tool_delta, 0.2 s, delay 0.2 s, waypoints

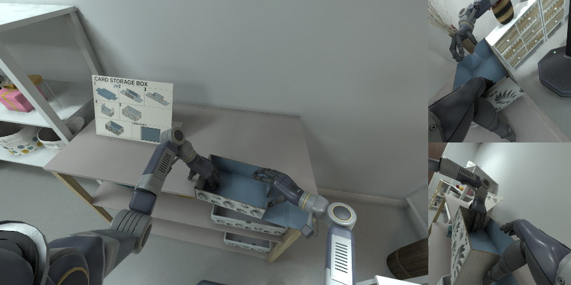R 176 590 335, -52 77 36, -46 -62 64, 96, tips 16 -15 122, 21 105 124, 4 107 125, -13 107 122, -28 104 102. L -47 645 399, -1 100 2, -94 -2 35, 96, tips 15 12 123, 21 -105 125, 4 -106 125, -13 -107 121, -28 -104 102. Base. Camera 1463, 0 72 70, 100 0 0

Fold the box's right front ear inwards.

R537528532503511486500t498504501i499501500m500500500r500500500l500500501 L501500512494503500500t500500500i500499500m497501503r500500500l500501500 B500500500
